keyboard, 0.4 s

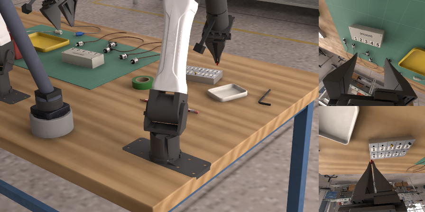R 147 512 1410, 13 92 37, -94 0 34, 5. L -315 460 1627, 47 88 7, -69 31 66, 75. Camera 1398, -1 42 91, 100 3 0

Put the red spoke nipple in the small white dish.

R> d14 r3 s80 k2 e7 j1 x3
